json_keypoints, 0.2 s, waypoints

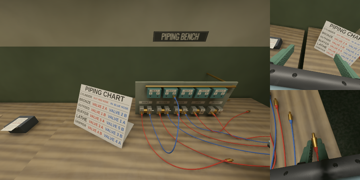R 344 -665 919, -4 -50 -87, -100 9 0, 14. L 360 515 1252, 83 -9 -55, -11 -99 0, 110. Base. Camera 169 0 1404, 87 0 -49, 0 -100 0
{"right": {"points": [349.1, -605.3, 1023.0, 361.1, -666.8, 919.2, 327.0, -663.6, 919.0]}, "left": {"points": [259.9, 525.8, 1317.3, 352.8, 450.8, 1251.3, 366.7, 580.0, 1252.0]}, "base": [0.0, 0.0, 0.000]}

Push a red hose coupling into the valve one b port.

{"right": {"points": [374.3, -525.6, 1059.9, 395.6, -582.9, 956.2, 376.0, -586.5, 956.1]}, "left": {"points": [260.2, 525.5, 1317.0, 353.6, 450.5, 1251.8, 367.6, 579.7, 1252.5]}, "base": [-0.3, -0.5, 0.000]}
